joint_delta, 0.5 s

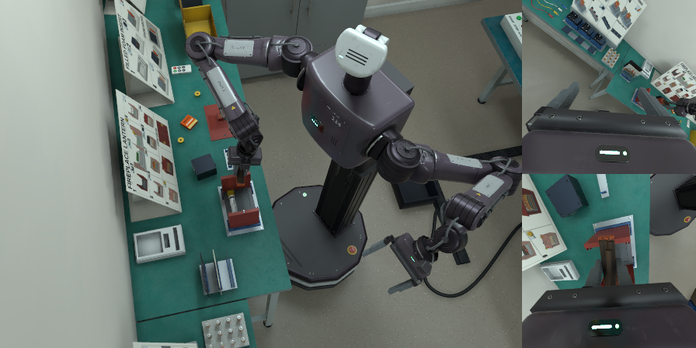R joints 83 49 -103 133 -78 -28 114, 340 -159 201, 20 -1 -98, -83 53 -18, 25. L joints 101 142 -64 139 -71 34 -68, 290 416 471, 66 -25 -70, 2 -93 36, 110. Torso joints 913. Base. Camera 780 498 1748, -28 -35 -89, -80 60 2

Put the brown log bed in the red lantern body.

R499327397293612618385475 L501501506502497504503500 T498 B500500500
